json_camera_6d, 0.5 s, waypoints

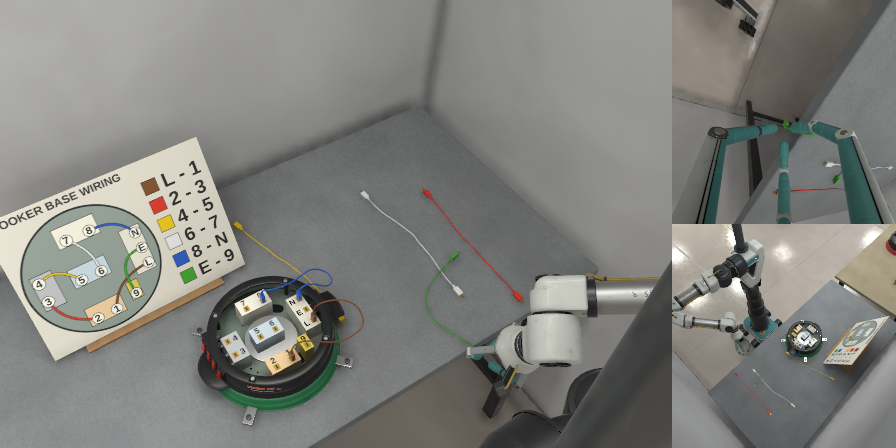R 301 262 1251, -12 28 95, -45 -87 19, 23, tips 0 -18 199, 16 9 199, -16 9 199. Base. Camera 1127, 1 -64 -77
{"arm": {"position": [0.301, 0.262, 1.251], "rotation": [-0.882, 0.409, -0.234, -0.455, -0.869, 0.195], "gripper": 0.023, "thumb": [0.000, -0.018, 0.199], "index": [0.016, 0.009, 0.199], "middle": [-0.016, 0.009, 0.199]}, "base": [0.000, 0.000, 0.000]}

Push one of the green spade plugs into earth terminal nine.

{"arm": {"position": [0.293, 0.265, 1.272], "rotation": [-0.838, 0.486, -0.248, -0.523, -0.845, 0.113], "gripper": 0.018, "thumb": [0.000, -0.016, 0.199], "index": [0.013, 0.008, 0.200], "middle": [-0.013, 0.008, 0.200]}, "base": [0.000, 0.000, 0.000]}
